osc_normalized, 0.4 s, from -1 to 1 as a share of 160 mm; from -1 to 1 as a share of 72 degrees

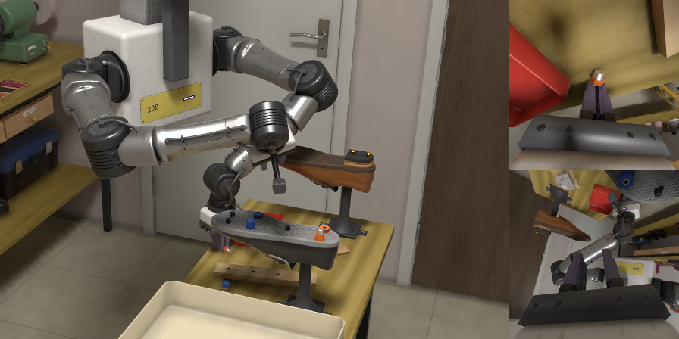R 554 -121 332, -45 54 -71, -49 -81 -31, 28. L 352 -68 15, 0 0 -100, -10 -99 0, 3. Base. Camera 1586 -1257 1004, -63 66 -42, 72 70 3

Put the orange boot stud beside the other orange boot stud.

[-0.012, 0.029, -0.016, 0.106, -0.153, 0.198, 0.39, 0.016, -0.036, 0.278, -0.065, -0.073, -0.066, 0.99, 0.000, 0.000, 0.000]
